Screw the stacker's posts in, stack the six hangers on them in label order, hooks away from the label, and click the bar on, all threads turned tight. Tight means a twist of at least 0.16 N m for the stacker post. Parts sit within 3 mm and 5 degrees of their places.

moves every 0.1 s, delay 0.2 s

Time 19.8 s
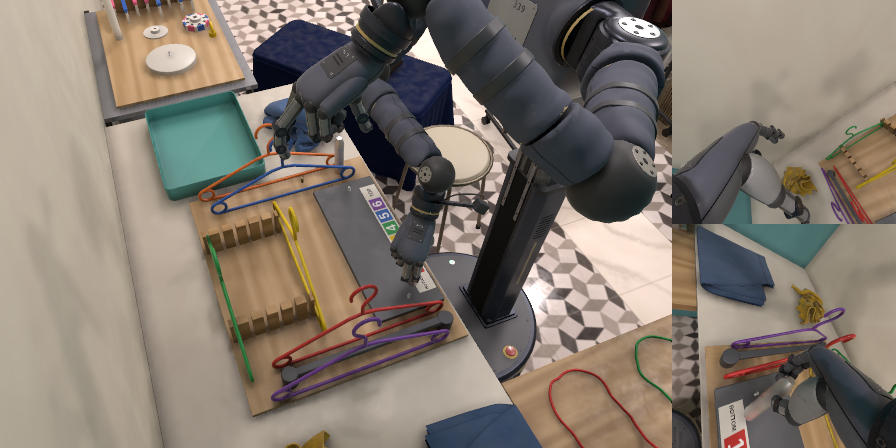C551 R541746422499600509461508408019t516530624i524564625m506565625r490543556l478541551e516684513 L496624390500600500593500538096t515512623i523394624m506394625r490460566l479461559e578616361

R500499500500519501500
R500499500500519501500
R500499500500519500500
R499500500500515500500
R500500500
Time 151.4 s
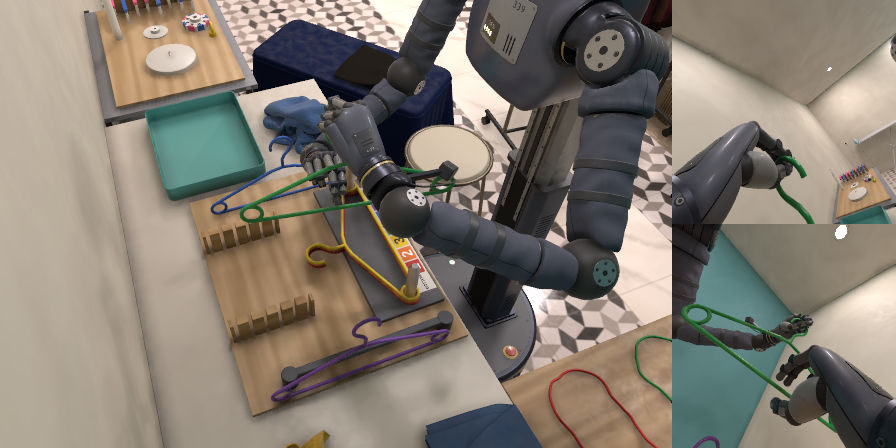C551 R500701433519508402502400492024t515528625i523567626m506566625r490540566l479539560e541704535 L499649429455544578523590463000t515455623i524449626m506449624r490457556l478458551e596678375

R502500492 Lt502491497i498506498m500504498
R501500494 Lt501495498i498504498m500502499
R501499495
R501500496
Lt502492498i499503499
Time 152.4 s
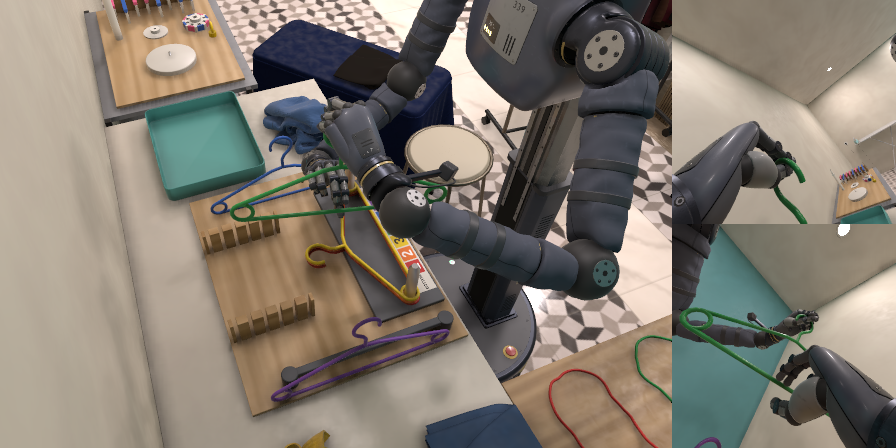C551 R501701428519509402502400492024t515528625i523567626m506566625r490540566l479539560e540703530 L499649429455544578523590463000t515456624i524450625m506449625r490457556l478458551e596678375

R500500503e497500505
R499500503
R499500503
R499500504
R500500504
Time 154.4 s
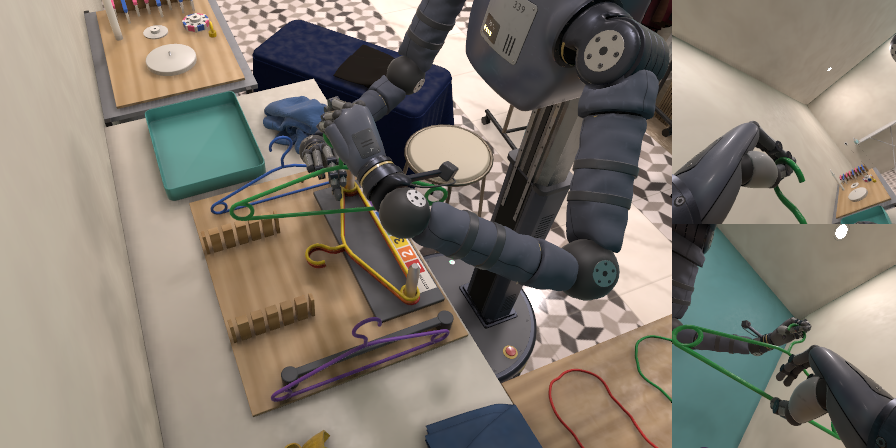C551 R500696434519508402502400492024t515528625i523567626m506566625r490540566l479539560e541704537 L499649429455544578523590463000t515456624i524450626m506449625r490457556l478458551e596678375

R502505486489504498500
R503504487490504499500e501497478
R502503491492503499500e498496485
R501502496
hold
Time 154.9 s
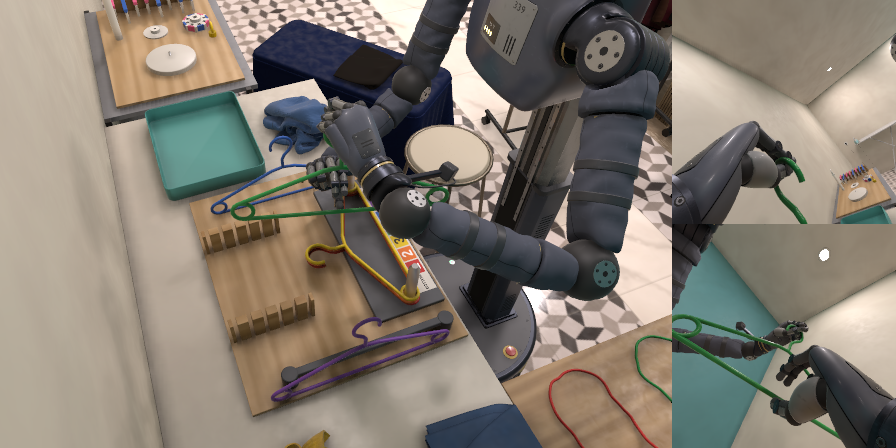C551 R500697429513492401499400508024t515528625i523567626m506566625r490540566l479539560e543703526 L499649429455544578523590463000t515456624i524450626m506449625r490457556l478458551e596678375

hold
hold
R501499494e495498499
R502498488e491496496
R502498485500500501500e491496494
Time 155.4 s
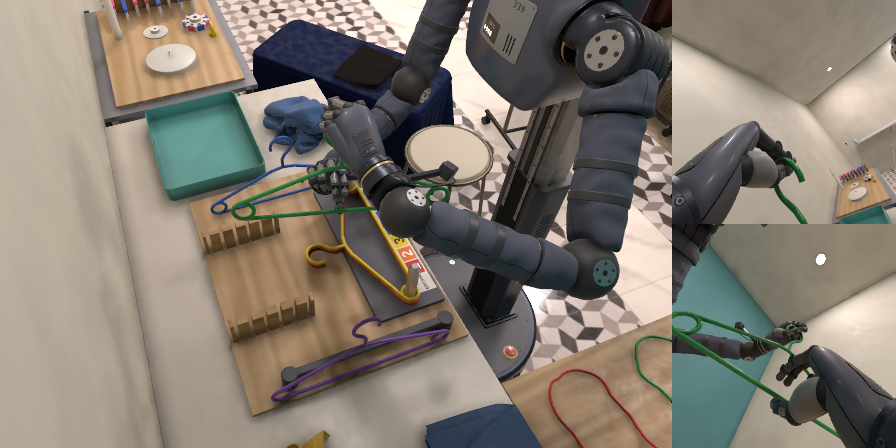C551 R501698427512489401499401511024t515528625i523567626m506566625r490540566l479539560e543703524 L499649429455544578523590463000t515456624i524450626m506449625r490457556l478458551e596678375

R501498486e493497493
R501498492e496498495
R501499497
hold
Rt500506500i500495500m500496500
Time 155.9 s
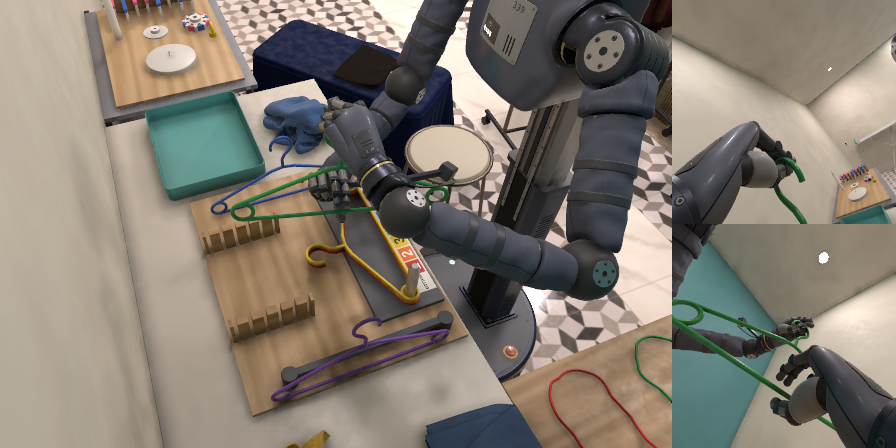C551 R501697421512489401499401511024t515528625i523567626m506566625r490540566l479539560e539701522 L499649429455544578523590463000t515456624i524450626m506449625r490457556l478458551e596678375

Rt500507500m500495500
Ri500494500m500495500
Rt500506500i500494500m500495500
Rt500505500i500494500m500495500
R500500501t500506500i500494500m500495500
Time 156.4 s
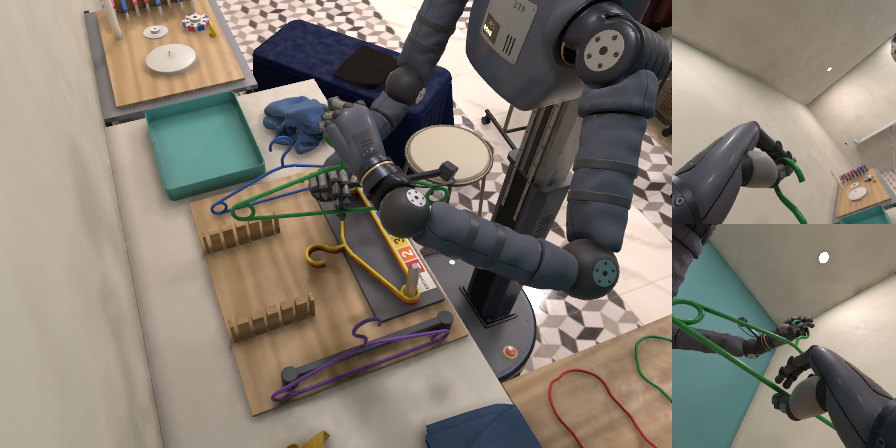C551 R501697421512489401499401511012t515534625i523561626m506561625r490540566l479539560e539701521 L499649429455544578523590463000t515456624i524450626m506449625r490457556l478458551e596678375

Rt500500499i500494500m500495500 Lt503491497i498504499
Ri500499499m500494499
Rt500510497i499496498m500497498r500500499l500500499
Rt501519495i499494497m500496497r500500497l500500497 Li499505498
Rt502523493i498491497m499494496
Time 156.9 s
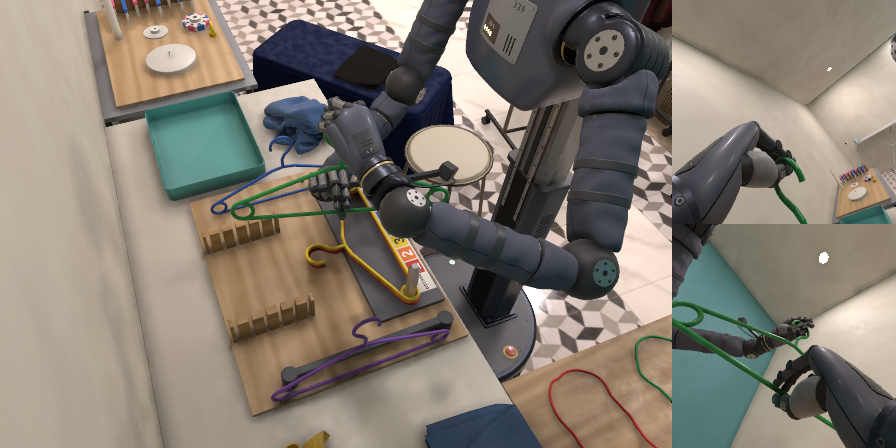C551 R501697421512489401499401511005t515535625i524555626m506555626r490540566l479539560e539701521 L499649429455544578523590463000t515455624i524449626m506449625r490457556l478458551e596678375

Rm499492496r500500497l501500497
Rt502519493i498489496r500500497l501501497 Lt500493497i498506498r500499500
Rm499491495
Rr500500497l500500498
Rr500500497l500500498 Lt501494498i498505498
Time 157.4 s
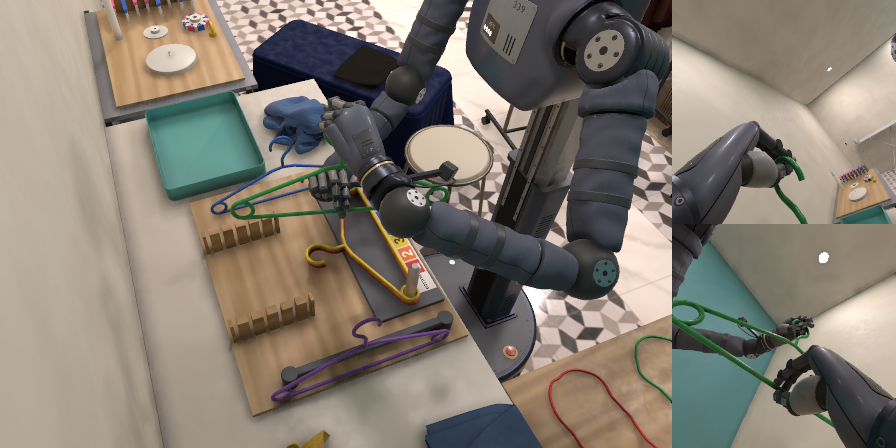C551 R501697421512489401499401511003t515539625i524556626m506557626r491540562l479539555e539701521 L499649429455544578523590463000t515455624i525449626m506449625r490457556l478458551e596678375

Lt500498500i500501500m500501500
Lt500501500i500499500m500499500
Rm500491496r499501498l500501498 Lt500502500i500497500m500498500
Lt500503500i500496500m500496500
Lt500508500i500491500m500492500r500501502l500501501
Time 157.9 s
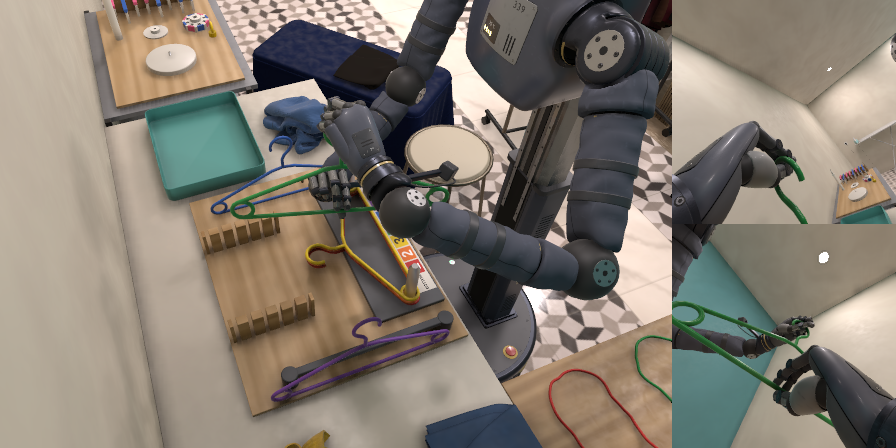C551 R501697421512489401499401511003t515539625i524556626m506556625r491540559l479540553e539701521 L499649429455544578523590463000t515456624i525448626m506448625r490457556l478458551e596678375

Rr500502499l500501499 Lt500516501i500485500m500485500r500503504l501502505
Lt500514500i499488500m500488500r500502504l500501503
Lr500503504l501502504
Lt500504500r500502503l501502503
Lr500501503
